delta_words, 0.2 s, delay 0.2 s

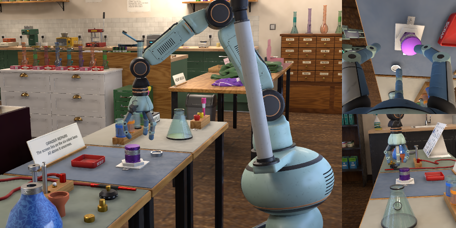R -117 418 1823, 0 100 0, -71 0 71, 80, tips 0 -53 147, 39 23 147, -39 23 147. Base. Camera 539, 0 18 98, 100 1 0

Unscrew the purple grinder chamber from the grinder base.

R left 31 down 16 cw 46 close 36t500519497i479487494m521487494 B500500500
